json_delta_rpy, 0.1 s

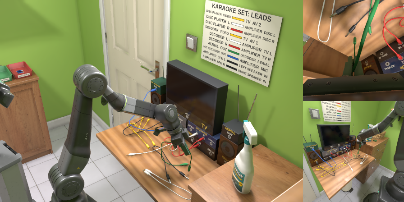R 522 -273 946, 24 -37 -90, 84 54 0, 4. Base. Camera -393 -850 1822, 66 57 -49, 65 -76 -1

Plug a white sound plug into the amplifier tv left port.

{"arm": {"position": {"x": -0.6, "y": -0.2, "z": 0.2}, "grip": 0.05}}
